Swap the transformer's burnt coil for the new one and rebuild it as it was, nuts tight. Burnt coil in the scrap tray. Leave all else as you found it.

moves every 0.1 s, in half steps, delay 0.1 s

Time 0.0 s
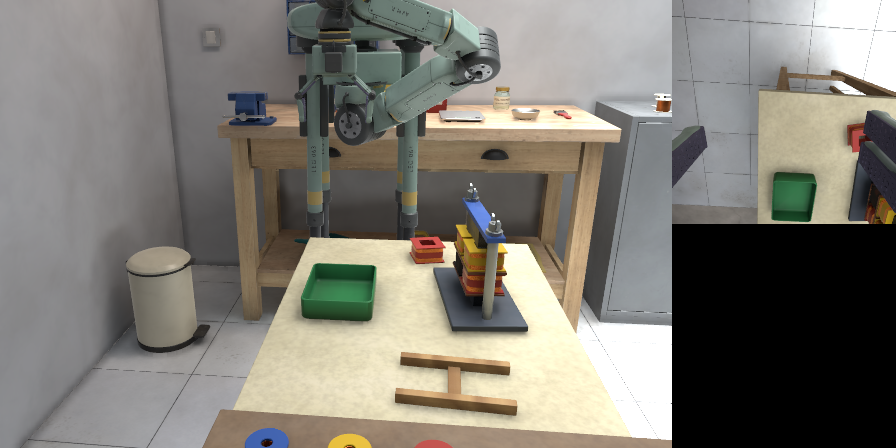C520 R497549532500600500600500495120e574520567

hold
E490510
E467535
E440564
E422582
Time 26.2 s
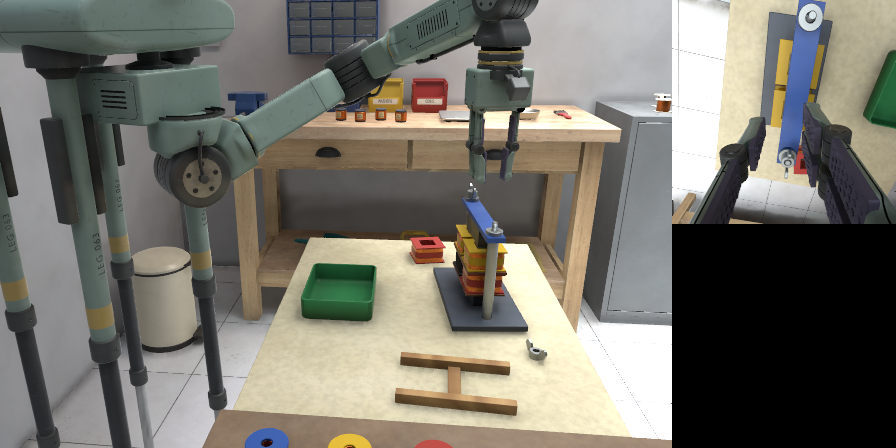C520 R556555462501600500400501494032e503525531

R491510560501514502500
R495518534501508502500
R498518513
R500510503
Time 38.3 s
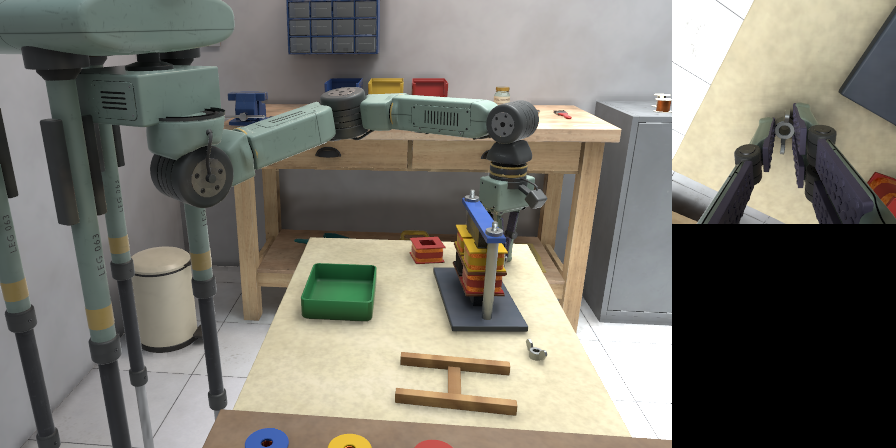C520 R574605491501600500411501455015e502547546

hold
R500502500
hold
hold
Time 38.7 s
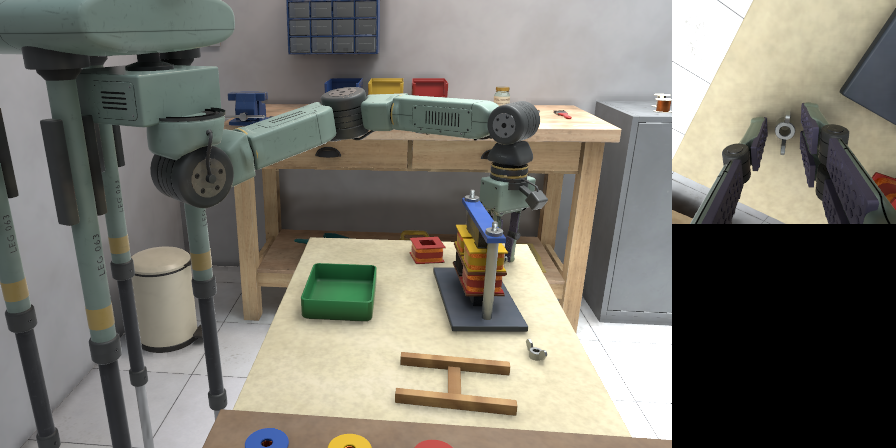C520 R574605491500600501411500455032e502547545

hold
R500492500
R500478500
R499452498
R497424497500502500500
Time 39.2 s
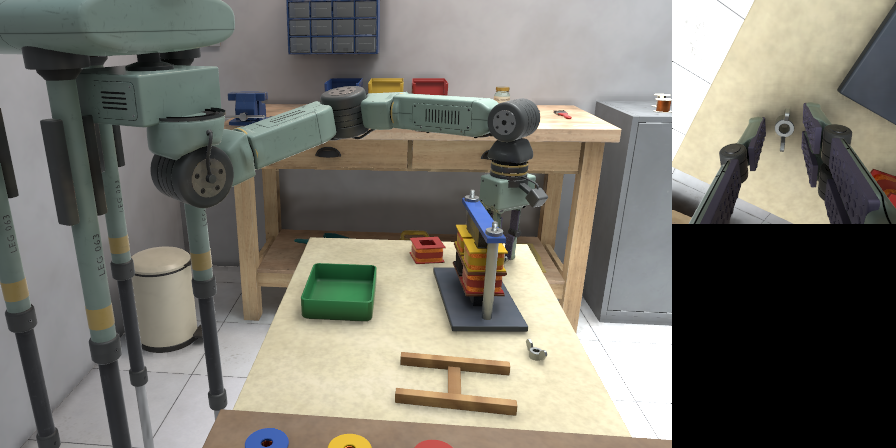C520 R574602491500600501411500455032e502545545

R496402493
R495396488500504500500
R491396481500508500500
R485400471500510500500
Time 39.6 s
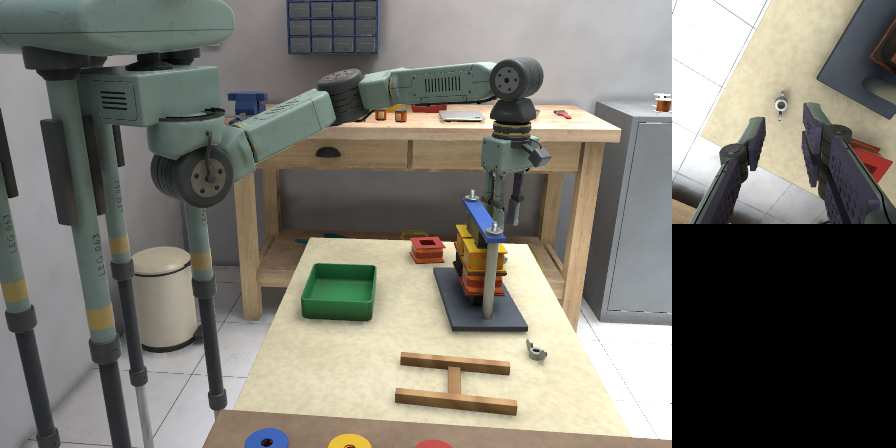C520 R573581489500600500410500457032e501534541

R479414460500514500508
R472438450498518501500
R466456437498524501500
R459468422500530500500
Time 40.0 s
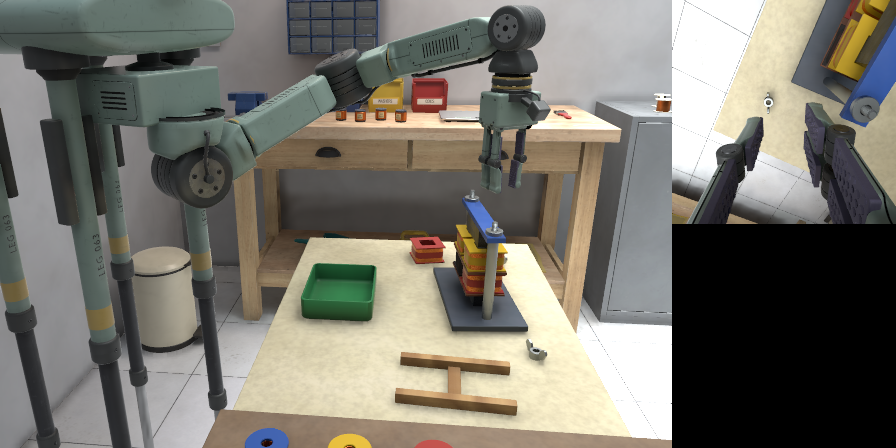C520 R567564479500600500405500468040e502527535

R455472415501532502500
R453472409501534502500
R457484420500530500500
R465502435500524500500
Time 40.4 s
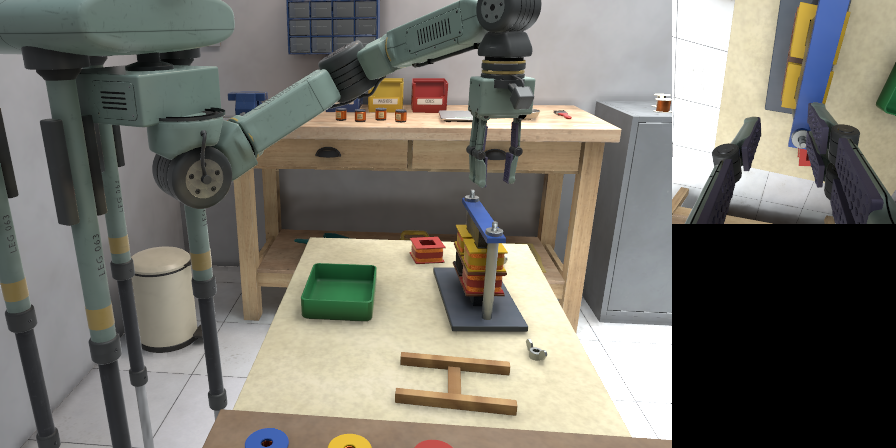C520 R558558461500600501400500492040e505524527

R477518459498516501500
R489526478498508501500
R496522493
hold
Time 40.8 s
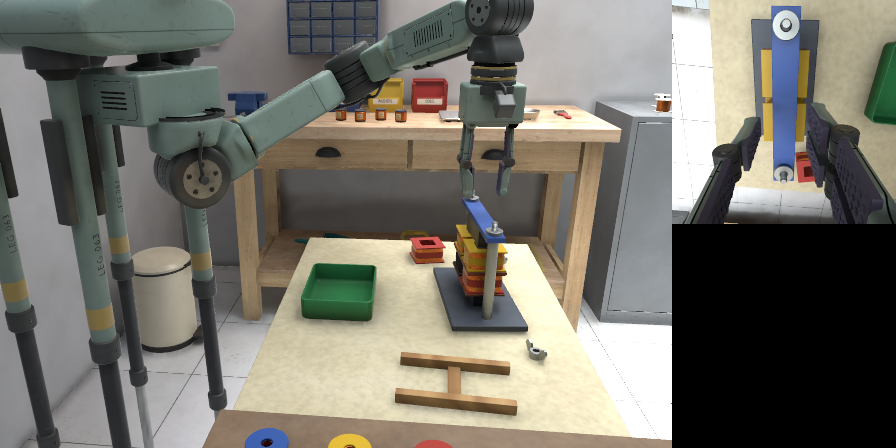C520 R553562453500600501400500502040e506526526

R500502500
R500500500500502500500
hold
hold
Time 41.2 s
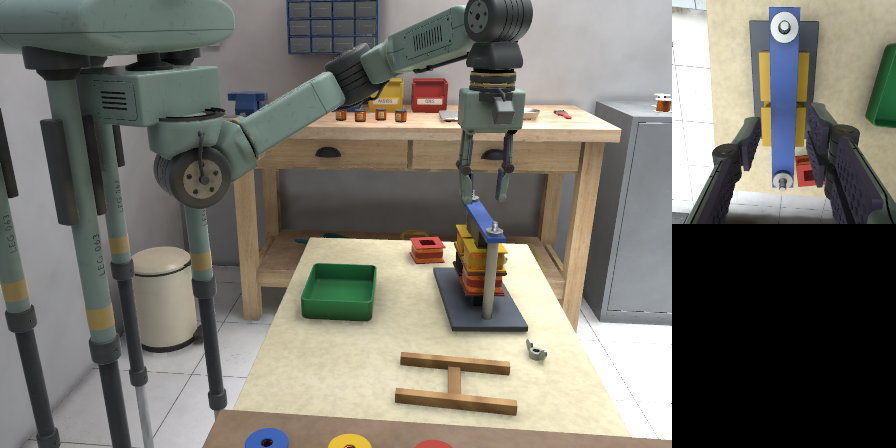C520 R553563453500600500400500503040e507526526

R500512500
R500528500
R501544502
R501554502
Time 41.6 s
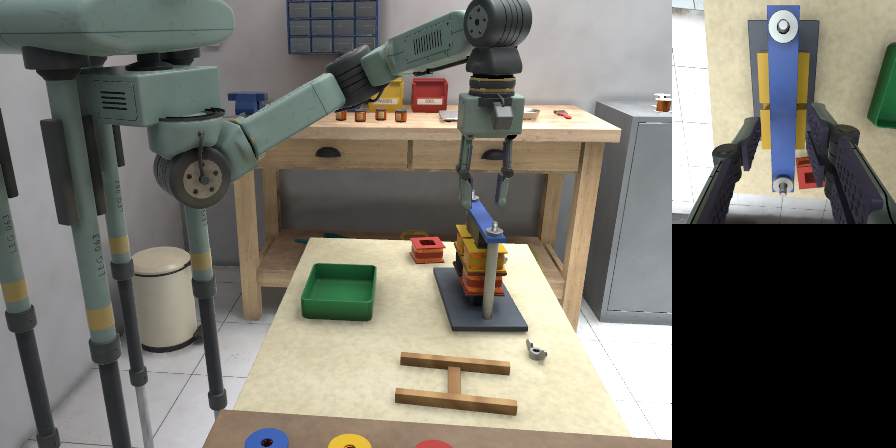C520 R553567453500600501400500503040e507529527

R500544500
R500528500500500500477
R500514500
R500506500
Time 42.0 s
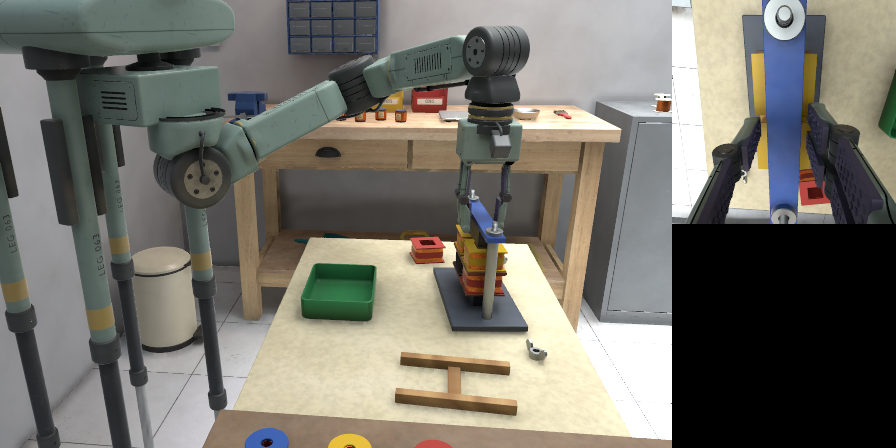C520 R553575453500600501400500503038e508532529

hold
hold
hold
hold
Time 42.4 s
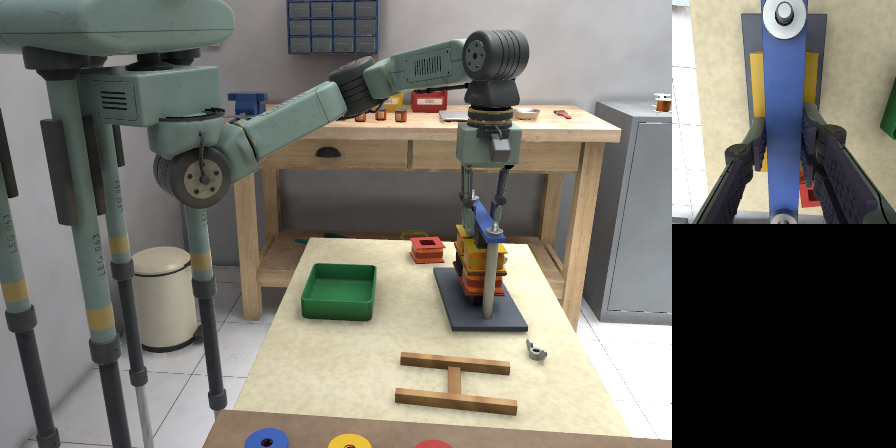C520 R553575453500600501400500503026e508532529

hold
R500488500
R500474500
R497450500
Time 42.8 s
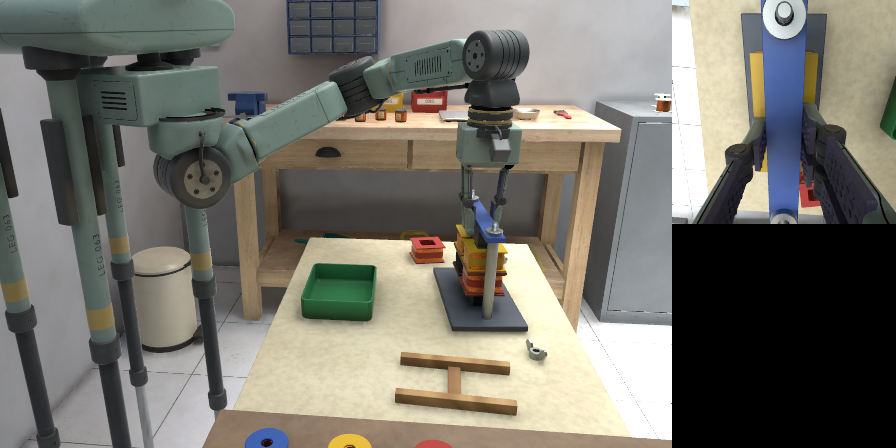C520 R554574453500600501400500503026e508531528

R494438500499500498500
R486444499
R476468500
R461500497
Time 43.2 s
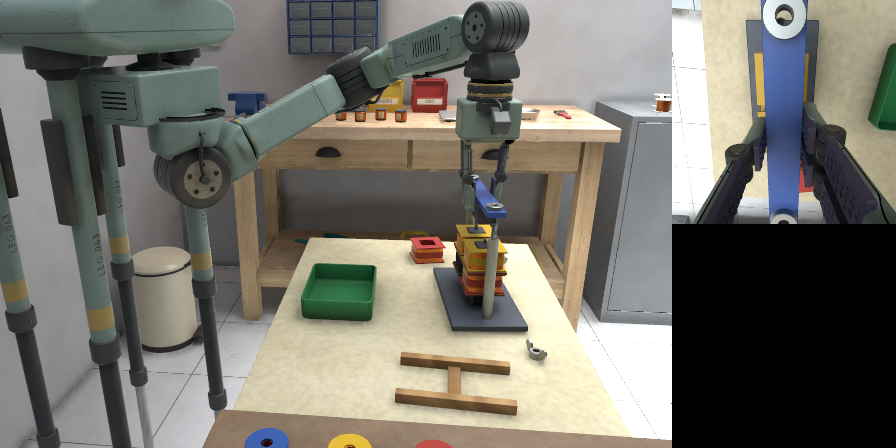C520 R551564453500600500400500503026e506527528

R446530496
R435554498
R429570498
R432584498
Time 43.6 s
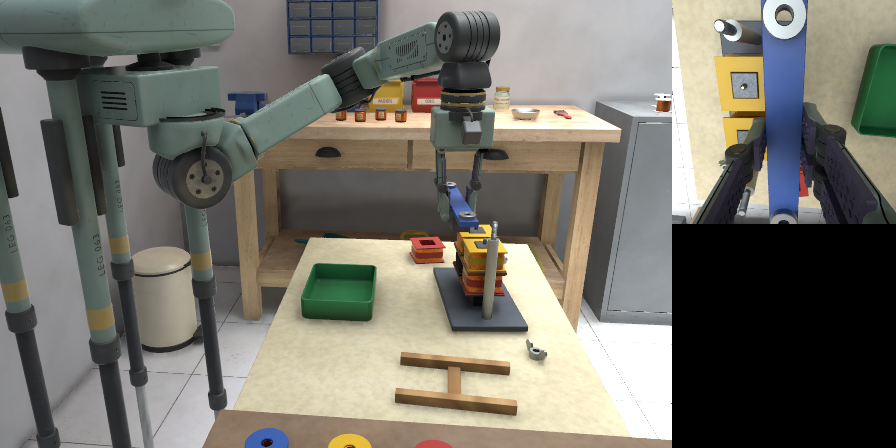C520 R539573452501600500400501503026e503530535

R443588499
R460584500
R473574499
R486552499
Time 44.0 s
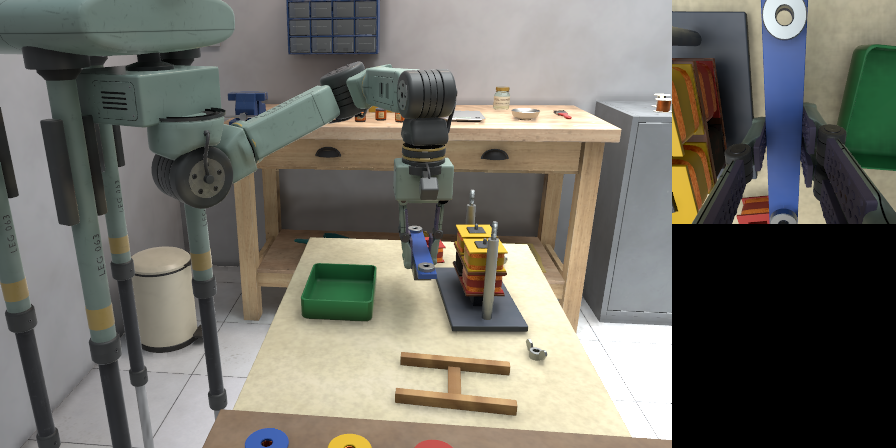C520 R529593452500600500400500503026e504538539

R494530500
R500510500
hold
hold
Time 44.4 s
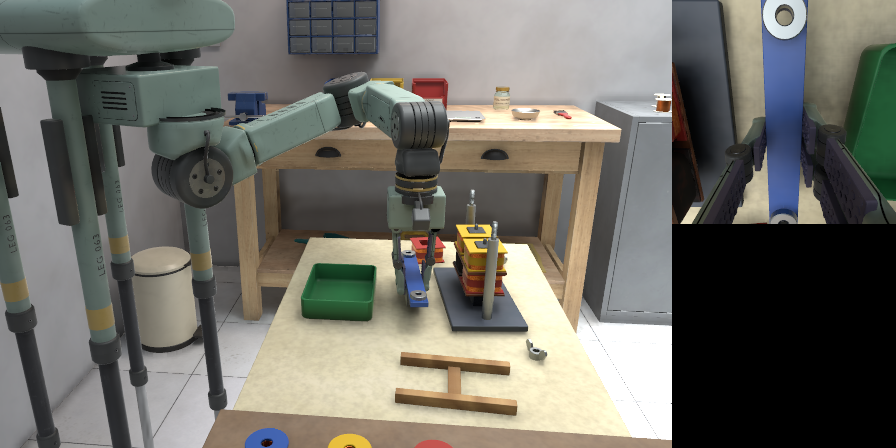C520 R527600452500600500400500503026e504540539

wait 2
R500504500
R500514500
R500516500
R500510500
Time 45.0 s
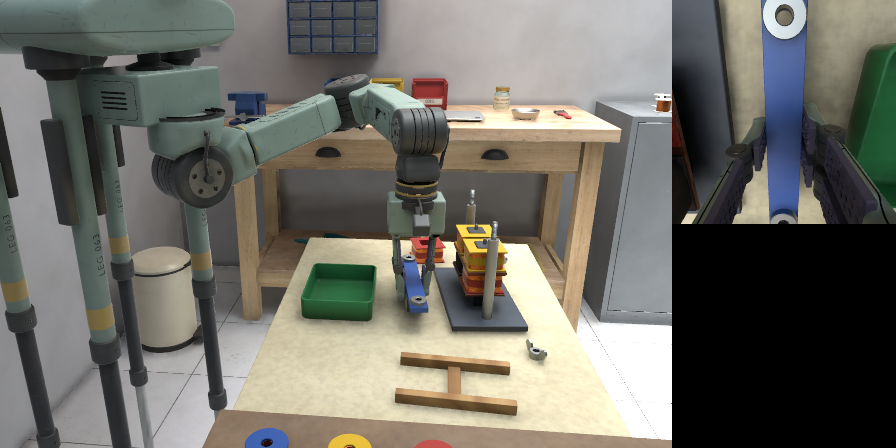C520 R528603452500600500400500503026e505541539

hold
hold
hold
R500502500500500500514
hold
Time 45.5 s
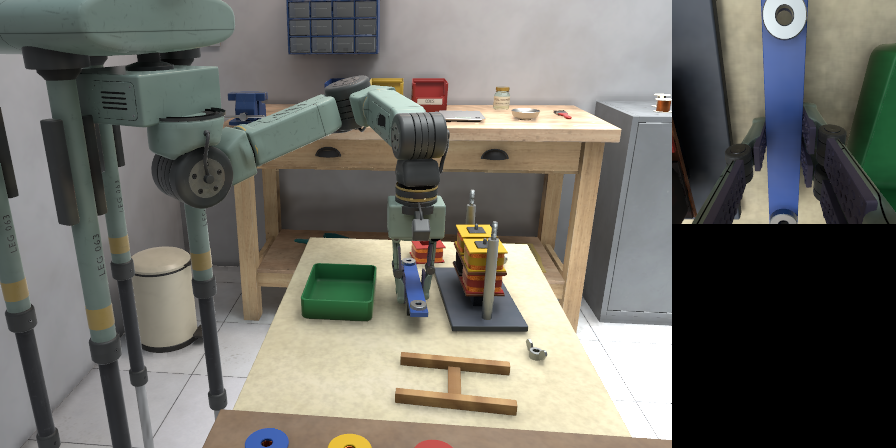C520 R528603452500600500400500503026e505541539

hold
hold
hold
hold
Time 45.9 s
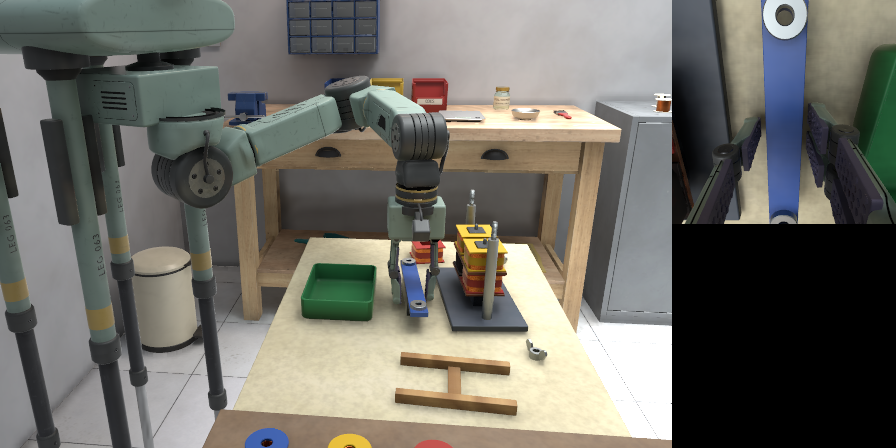C520 R528603452500600500400500503040e505541539

R500494500
R500482500
R500460500
R500434500
R500416500
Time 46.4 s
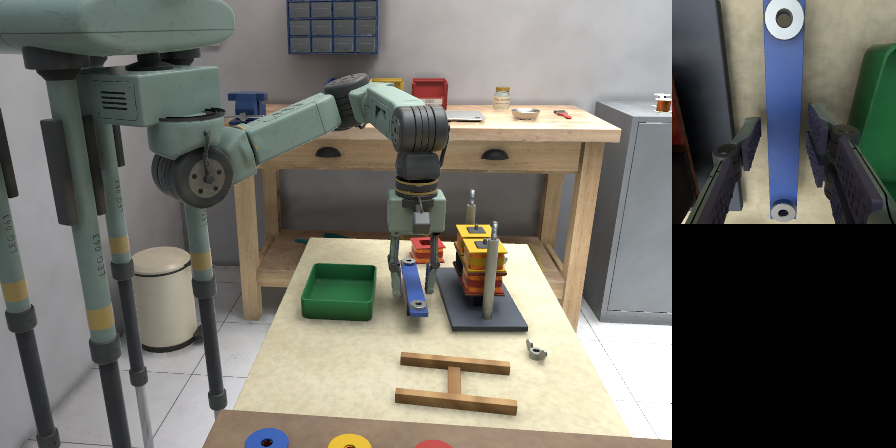C520 R528597452500600500400500503040e504538539

R504406499
R517410501
R535426501
R558444503500500500532
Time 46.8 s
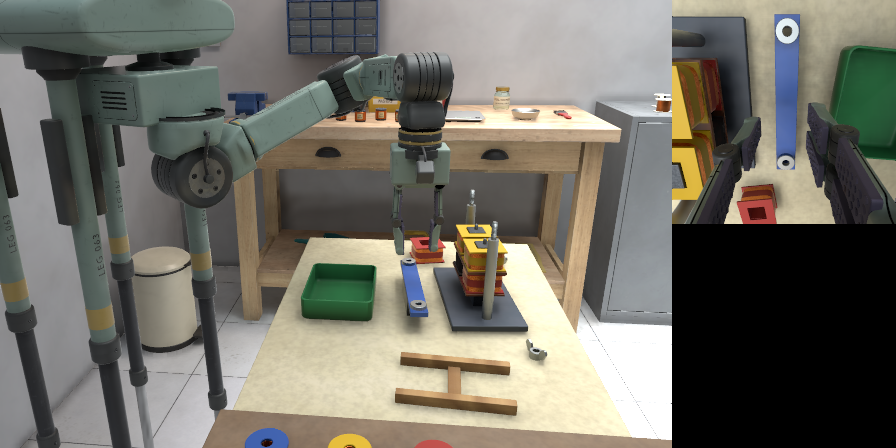C520 R530578452500600500400500503040e502530536

R581462504
R586482505
R581498504500500500500
R562512504
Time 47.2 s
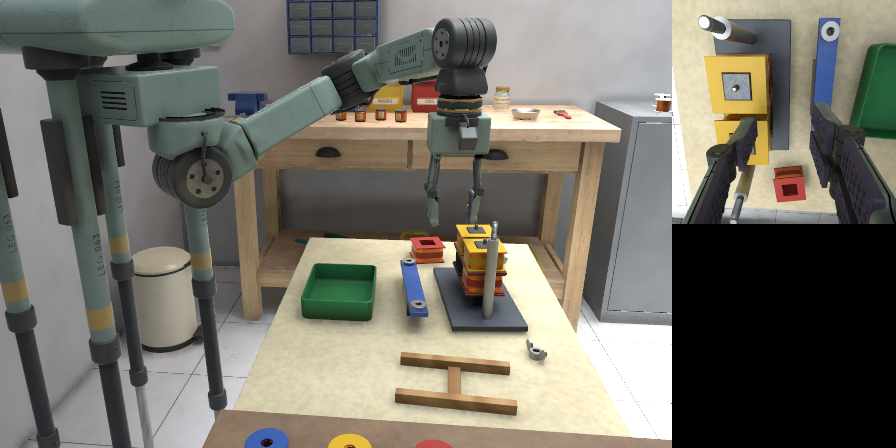C520 R546571453500600500400500503054e506530530

R535520501
R516518500
hold
hold
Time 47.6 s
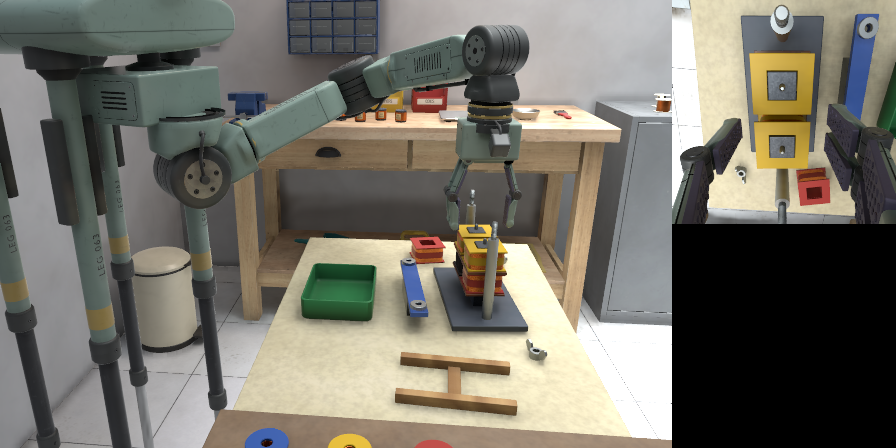C520 R553574453500600500400500503072e508532529

R500502500
hold
hold
R500514500
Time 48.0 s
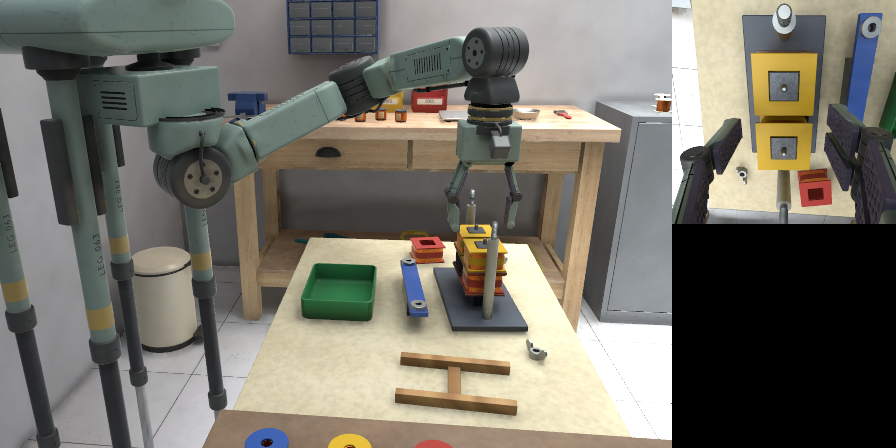C520 R553574453500600500400500503072e508532529

R498530501
R500548500
R500558500
R500548500
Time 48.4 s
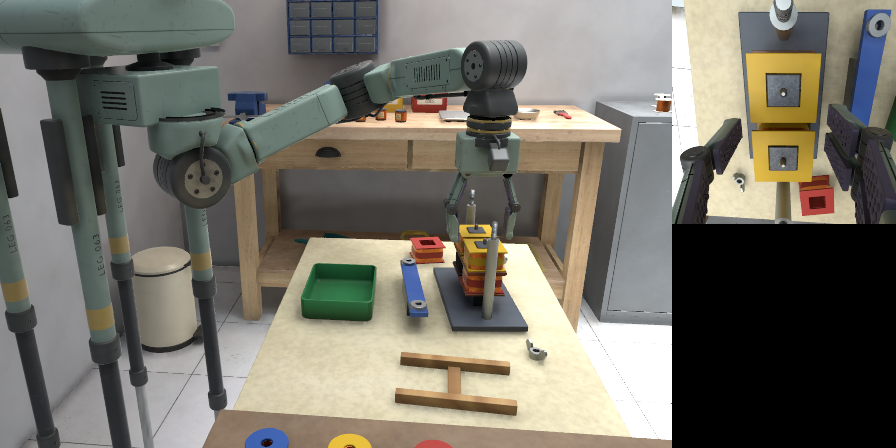C520 R553582453500600500400500503072e509536530

R501530502500500500482
R501514502
R500506500
hold
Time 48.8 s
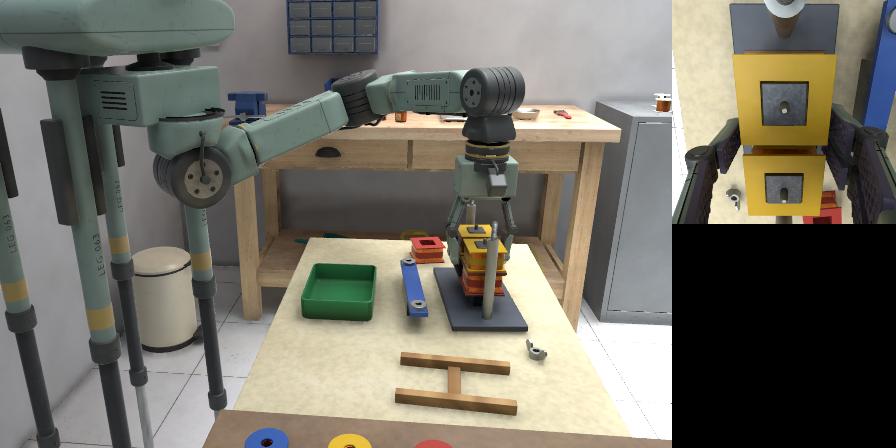C520 R553588453500600500400500503060e509538531

hold
R500490500500500500493
R500476500
R500452500
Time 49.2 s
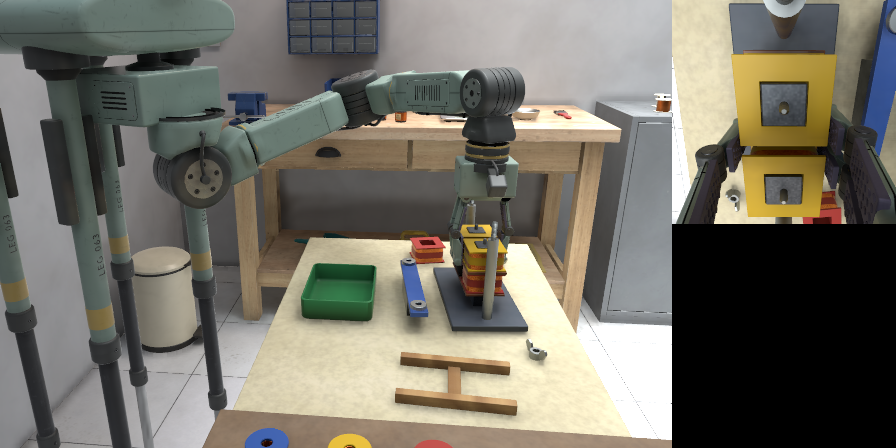C520 R553587453500600500400500503057e509537531

R500434500
R500418500
R499412498
R498412494
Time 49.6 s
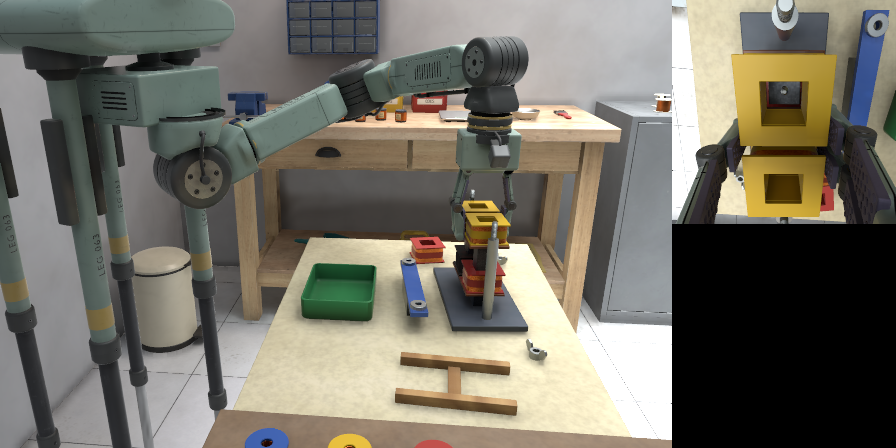C520 R554573453500600500400500503057e507530528

R495416488
R492436475500502500500
R486458459500504500500
R479484436500504500500
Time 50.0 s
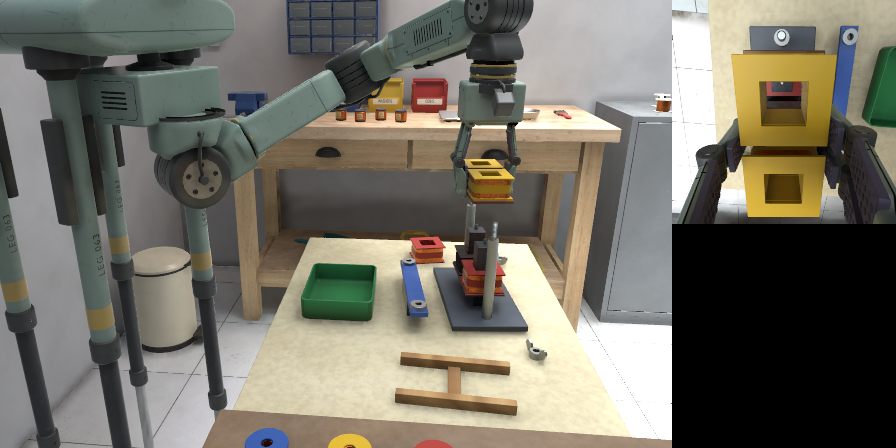C520 R552557449500600500400500504057e507524522

R472504419500506500500
R467516407500508500500
R466520403500508500500
R463522397500508500500
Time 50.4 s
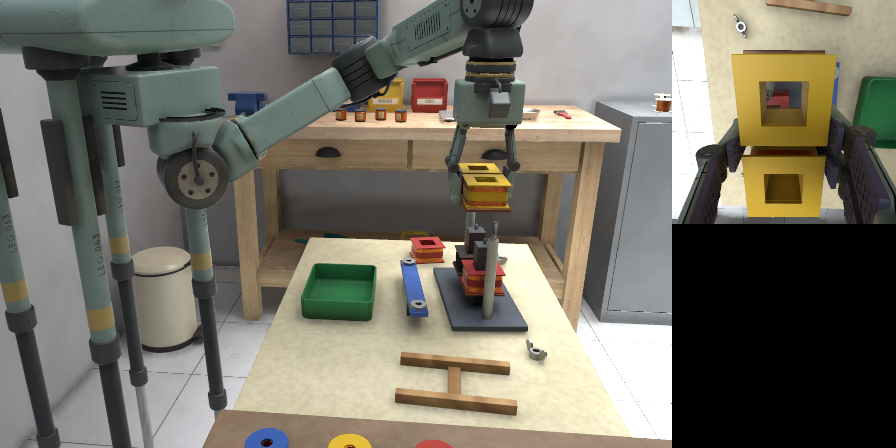C520 R546559432500600500400500508057e511523509

R465524395499508498500
R467524404499508498500
R470530410499508498500
R476546426500506500500
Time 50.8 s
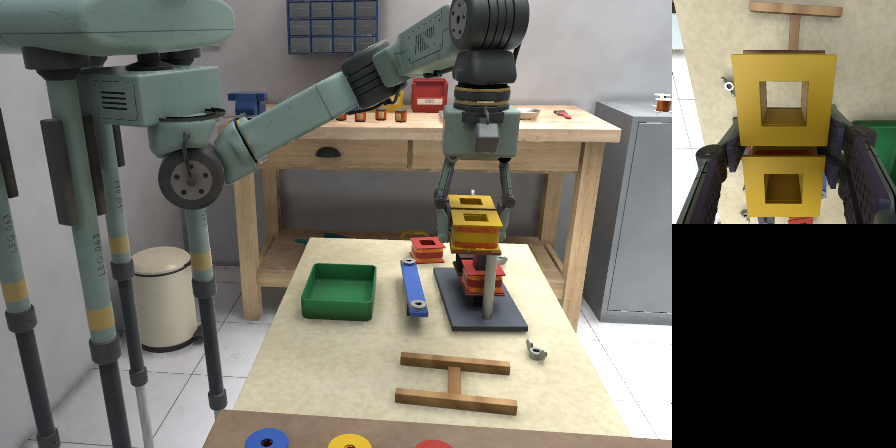C520 R539565410500600501401500514057e515525492

R479566439498504501500
R485586455497504500500
R488598468
R493592482
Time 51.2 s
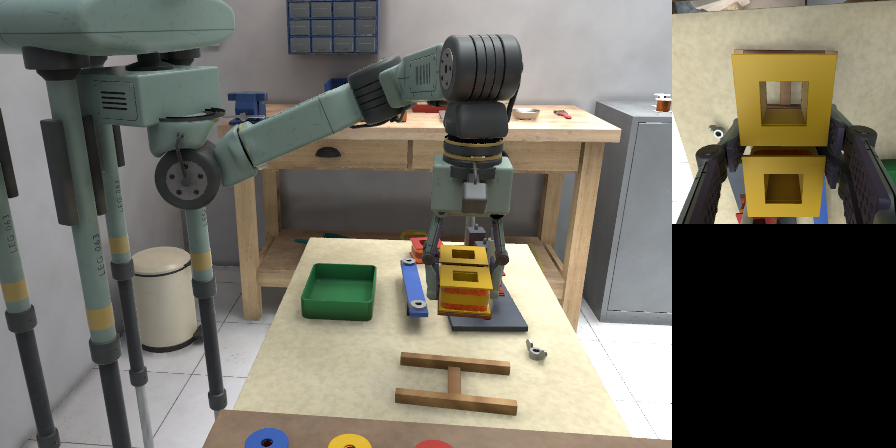C520 R534581397500600500402500518057e518533485

R496576493
R499556498
R500532500
R500510500
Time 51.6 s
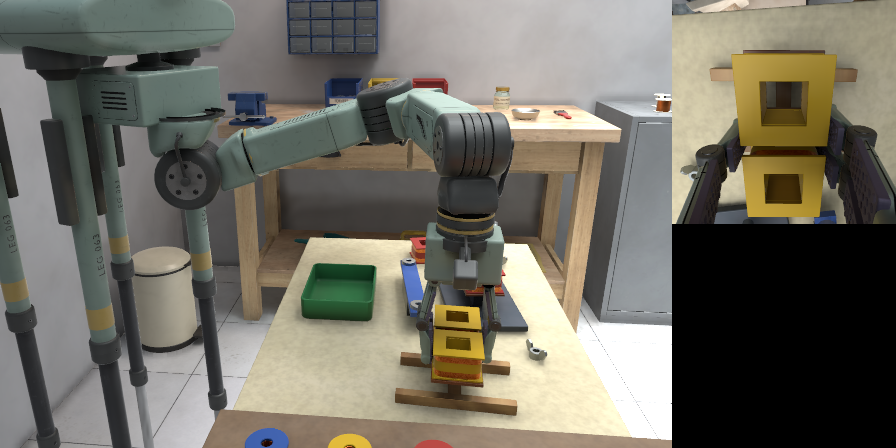C520 R534597396500600500402500518057e520539485

hold
R498496501
hold
R500498500
R500508500
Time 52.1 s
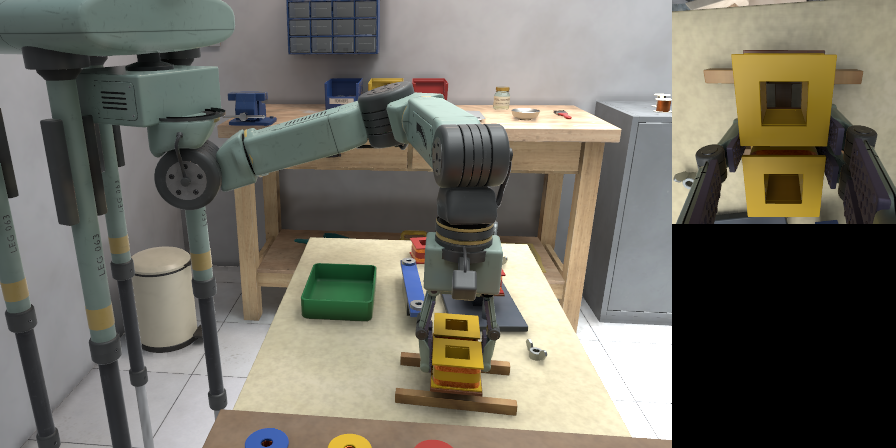C520 R534598396500600500402500518057e520539485

R501520502
R500522503
R500518503500500500515
R500508500
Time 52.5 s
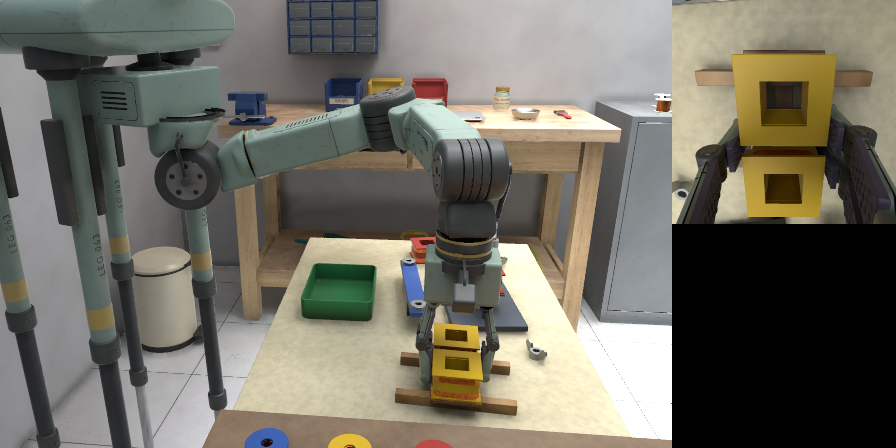C520 R534603396500600500402500518059e521541486

hold
hold
R500502500
hold
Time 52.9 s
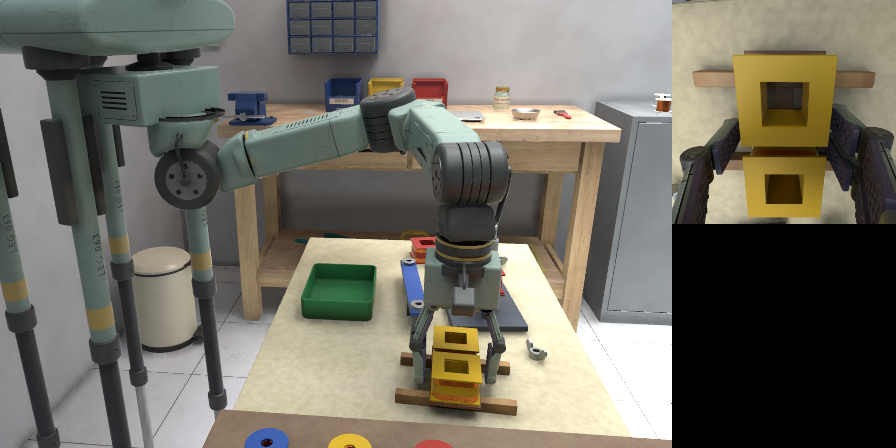C520 R534603396500600500402500518072e521541486

hold
hold
R500484500
R500464500
R500434500
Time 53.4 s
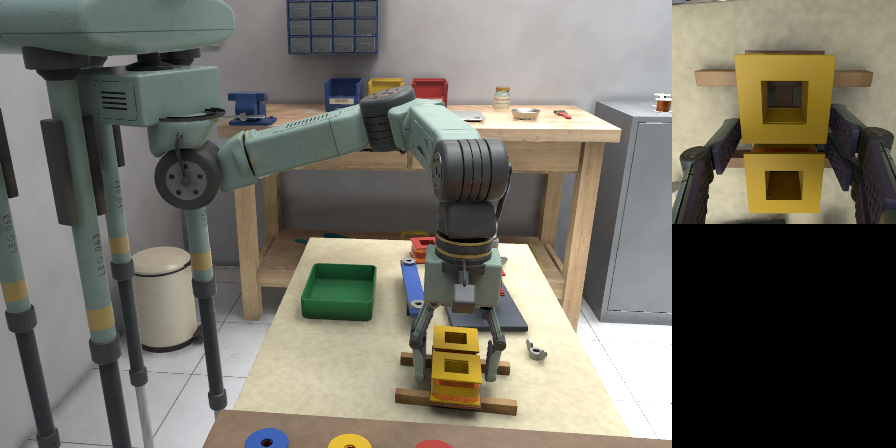C520 R534599396500600500402500518072e520540485

R500410500
R500396503
R502392509
R509408529501498502500
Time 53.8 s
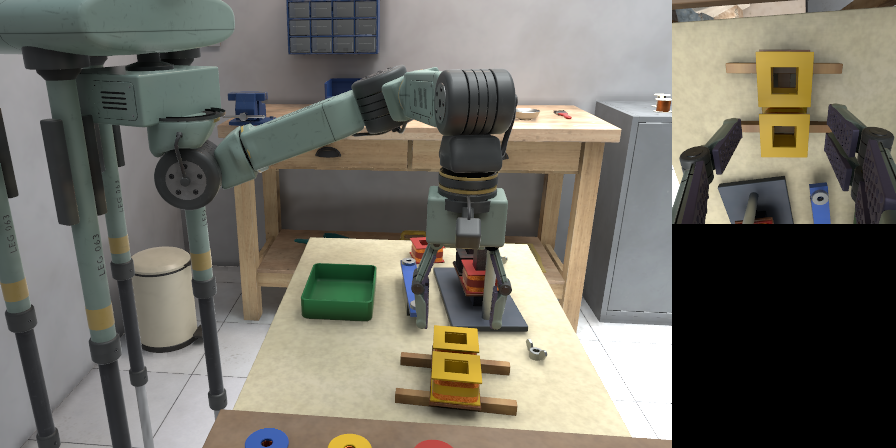C520 R534578397500600500402500518072e517530485

R516428549501496502500
R524450577500494500500
R529468594500494500500
R532476604500492500500
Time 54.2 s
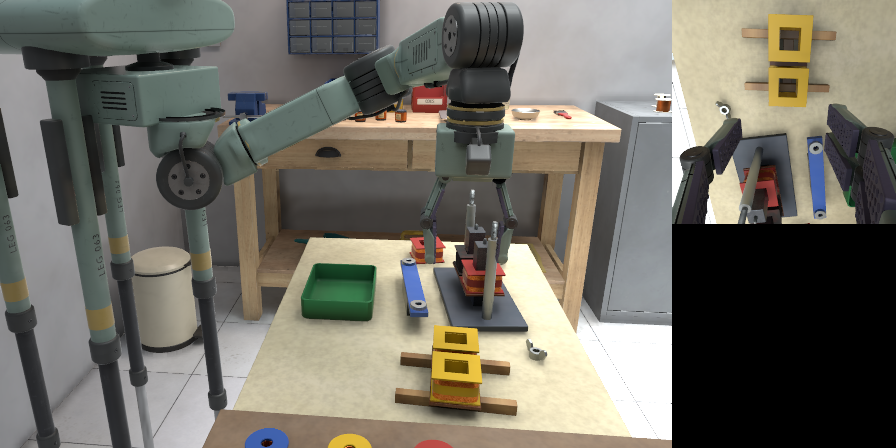C520 R539566412500600500401500514072e515525497

R532478607501492502500
R532480607501492502500
R532480604503494500500
R534480606503494500500
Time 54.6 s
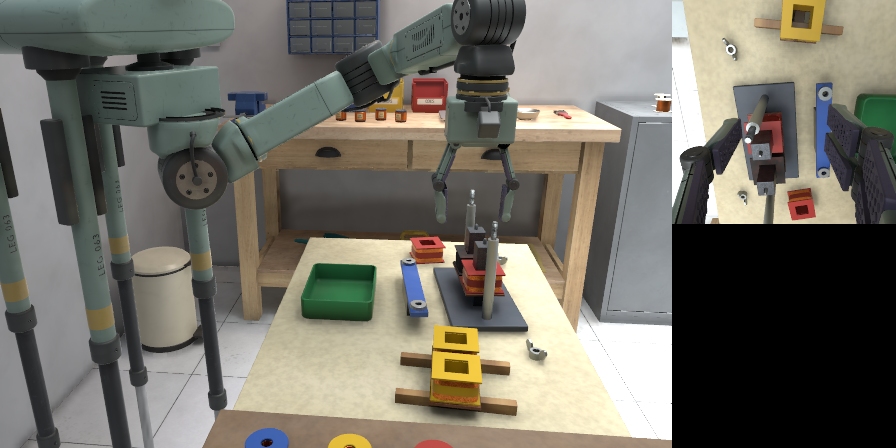C520 R546562435500600500400500509072e510525515

R532484604500492500500
R530502596500492500500
R525524584503494500500
R517550557503496500500
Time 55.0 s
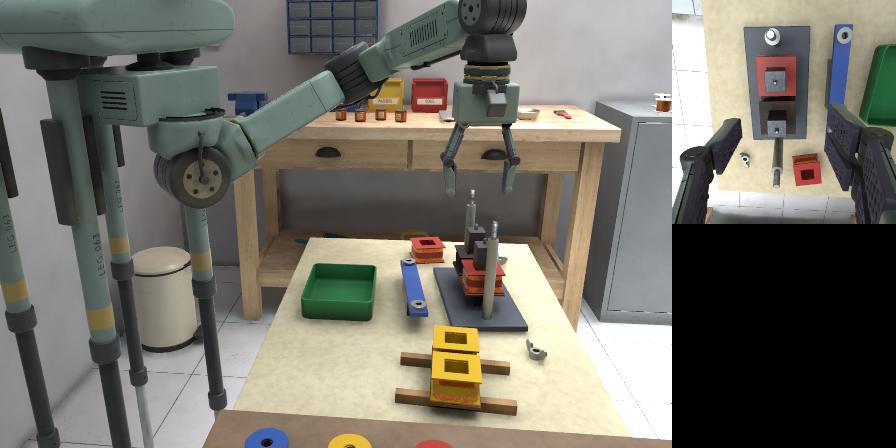C520 R552562456500600500400500504072e505527529

R511570538
R507564520
R502542506500500500500
R500522500
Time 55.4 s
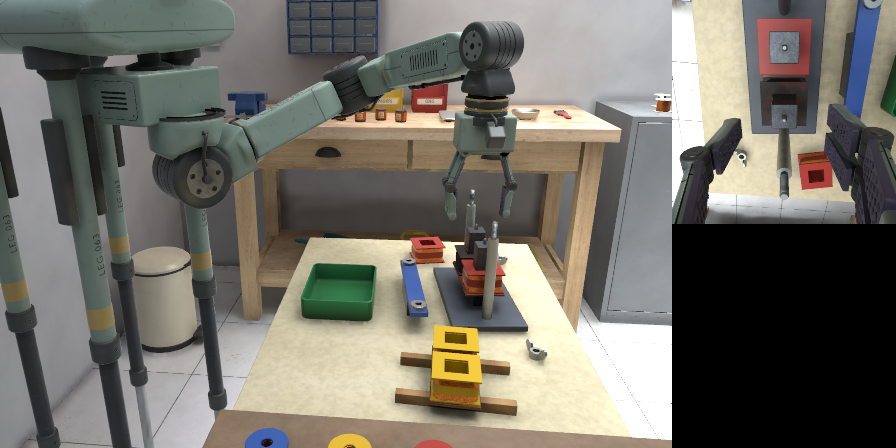C520 R554574461500600500400500503072e505533534

hold
hold
hold
R500514500
R500532500
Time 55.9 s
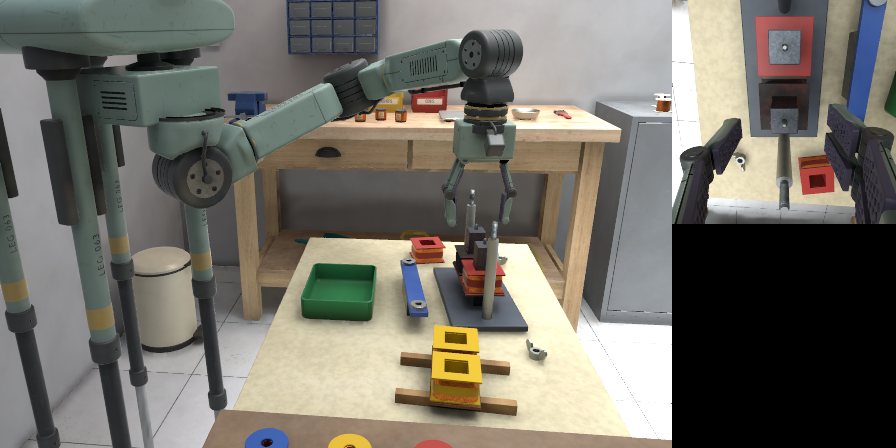C520 R554575461500600500400500503072e505534535

R498550501
R500560500
R500550500
R500532500500500500479
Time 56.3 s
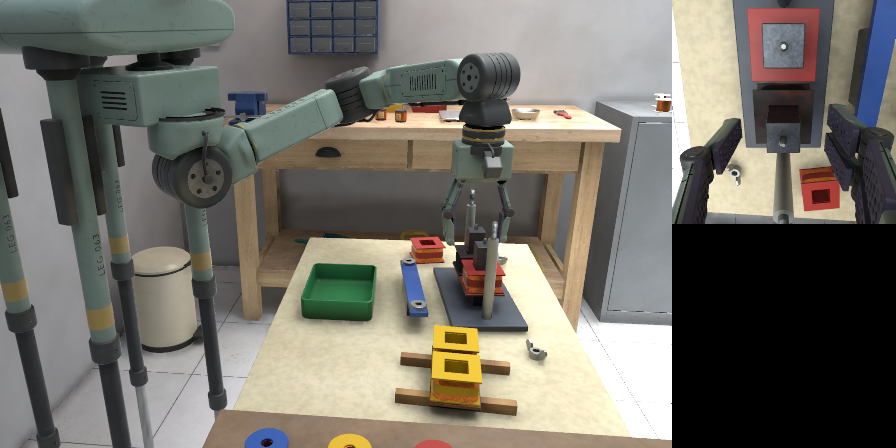C520 R554586461500600501400500503072e506539536

R498516501
R500506500
hold
hold
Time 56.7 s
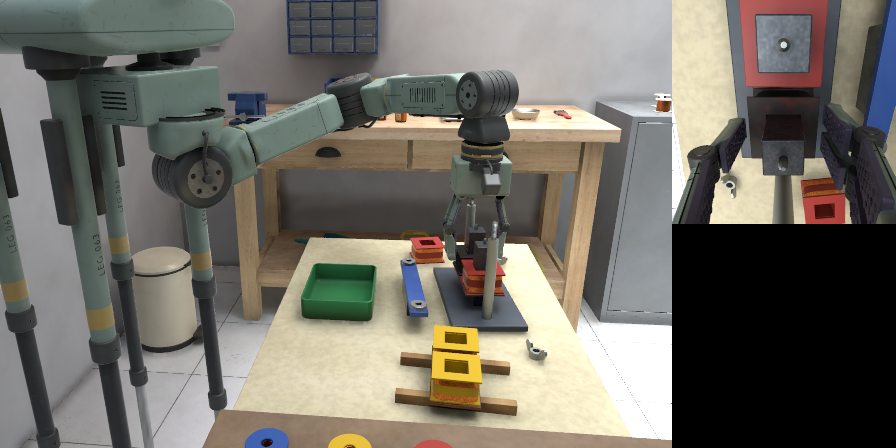C520 R554590461500600501400500503057e506540537

hold
hold
R500500500500500500493
R500500500500500500504
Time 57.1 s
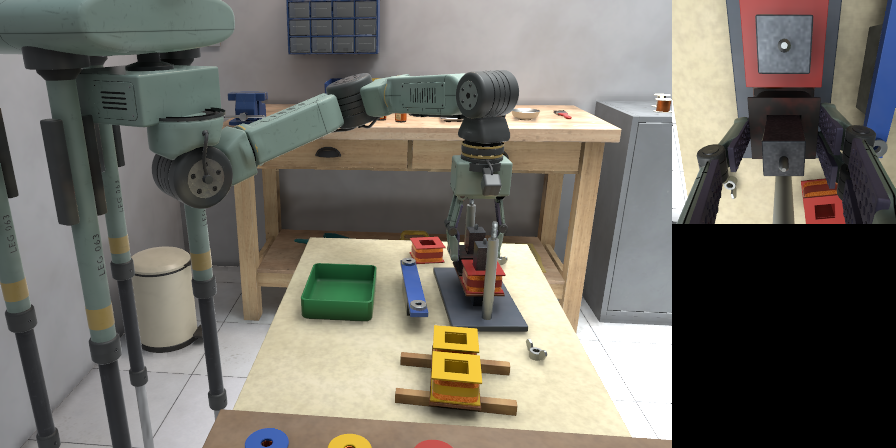C520 R554590461500600501400500503056e506540537

hold
hold
R500486500
R500470500
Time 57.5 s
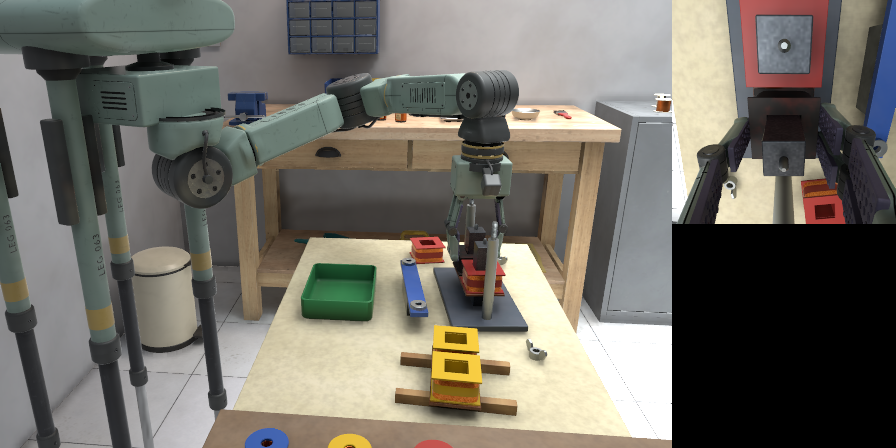C520 R554589461500600501400500503055e506540537

R500450500
R499436498
R499434498
R500432500
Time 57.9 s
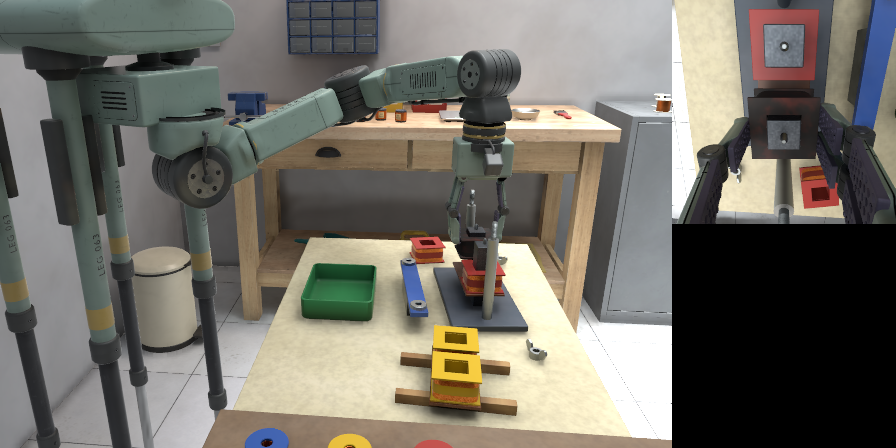C520 R553578461500600501400500503055e505534535

R500432500
R494432500
R480450499
R464474495500502500500
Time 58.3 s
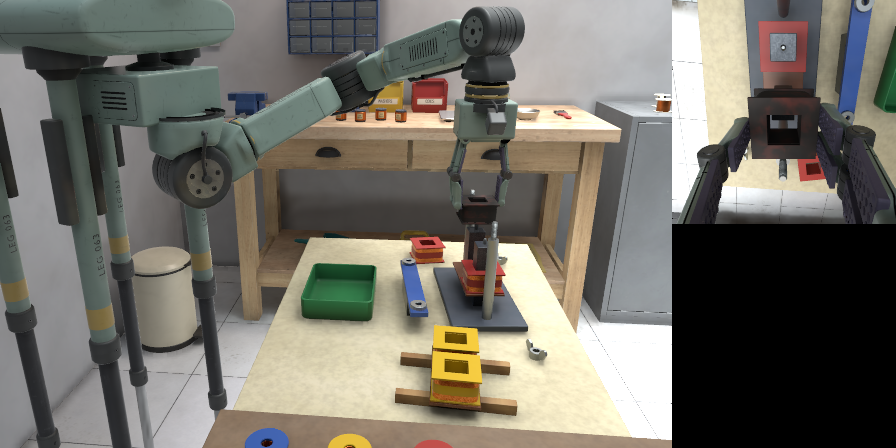C520 R552564461500600500400500503055e503528533

R441504493
R420526490500504500500
R410536491
R406540489498504501500
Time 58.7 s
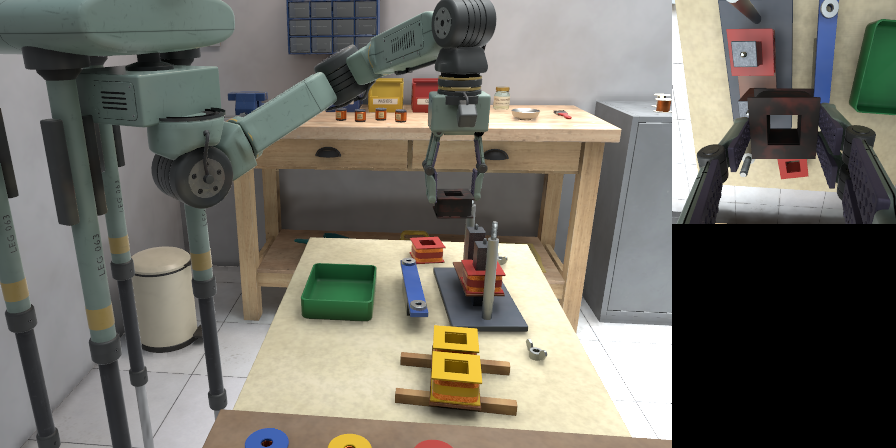C520 R538566459501600501400501505055e499528539

R404542488498506501500
R403544489
R403542489500504503500e486500517
R403544489500504503500
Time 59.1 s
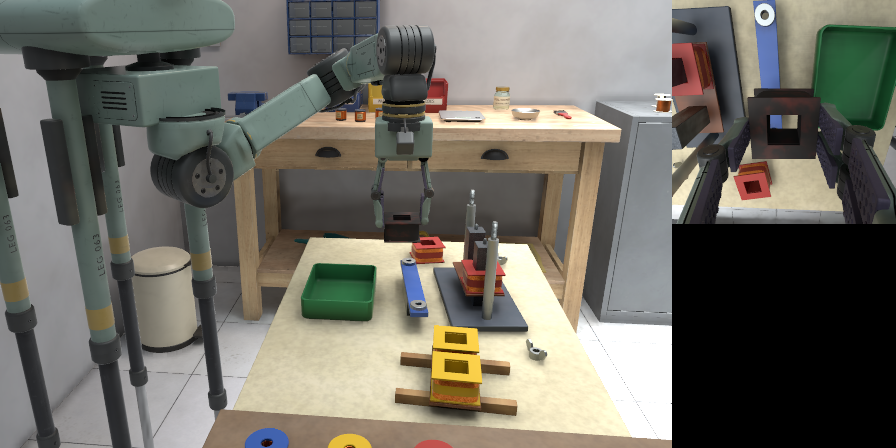C520 R518576457501600500400501508055e496529544

R409548489500504503500
R420552490500504503500
R448544495
R476530497498502501500
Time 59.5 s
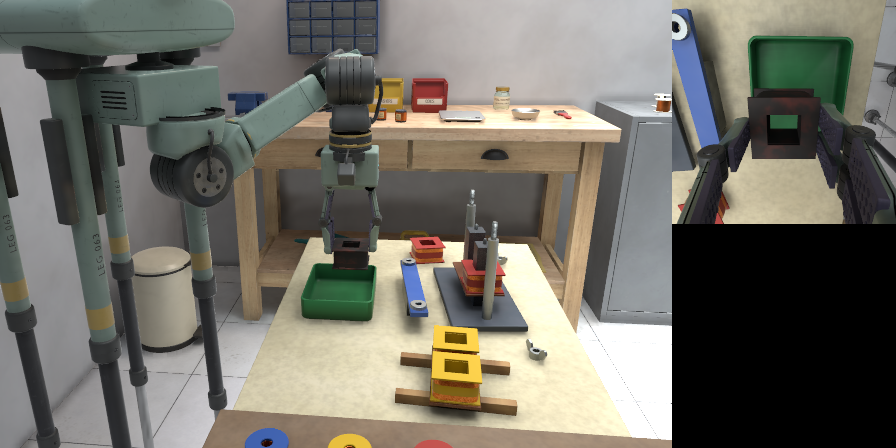C520 R500586455500600501401500511055e496530545

R493514498
R497504500
hold
hold
